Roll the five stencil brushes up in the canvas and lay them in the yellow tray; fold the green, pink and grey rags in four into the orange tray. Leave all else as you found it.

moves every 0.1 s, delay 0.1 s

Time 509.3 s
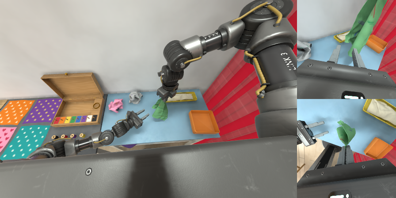C557 R528632328500600500577500563002e582537334 L499669326571528565567500426037e394634257 E495557

hold
hold
hold
hold
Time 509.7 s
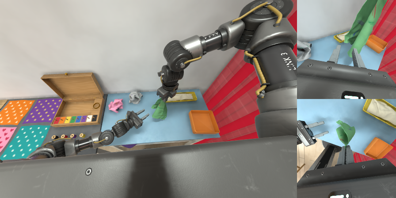C557 R528632328500600500577500563002e582537334 L499669326571528565567500426037e394634257 E495557

hold
hold
hold
hold
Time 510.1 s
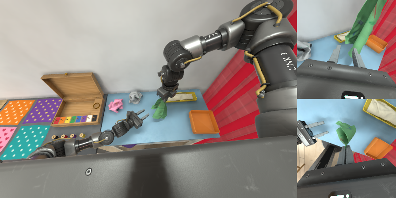C557 R528632328500600500577500563002e582537334 L499669326571528565567500426037e394634257 E495557

hold
hold
hold
hold
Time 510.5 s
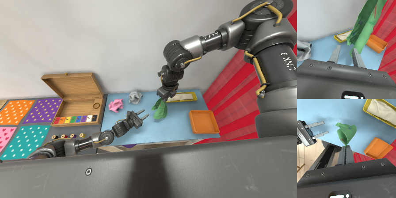C557 R528632328500600500577500563002e582537334 L499669326571528565567500426037e394634257 E495557

hold
hold
hold
hold
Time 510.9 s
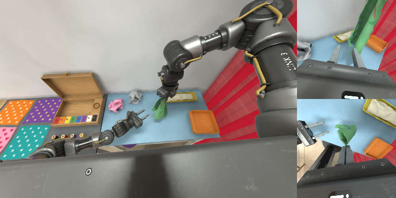C557 R528632328500600500577500563002e582537334 L499669326571528565567500426037e394634257 E495557

hold
hold
hold
hold
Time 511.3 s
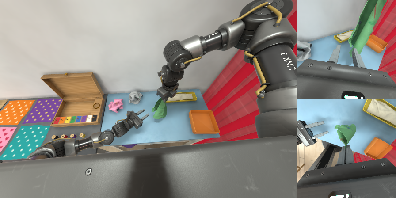C557 R528632328500600500577500563002e582537334 L499669326571528565567500426037e394634257 E495557

hold
hold
hold
hold
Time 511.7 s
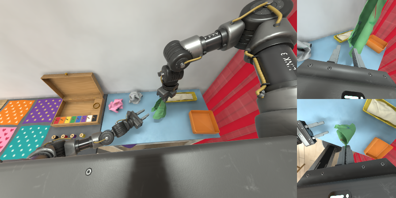C557 R528632328500600500577500563002e582537334 L499669326571528565567500426037e394634257 E495557

hold
hold
hold
hold
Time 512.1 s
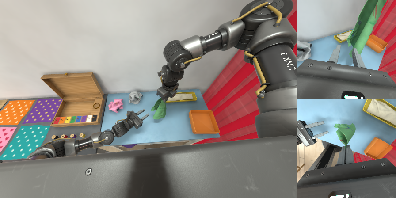C557 R528632328500600500577500563002e582537334 L499669326571528565567500426037e394634257 E495557

hold
hold
hold
hold
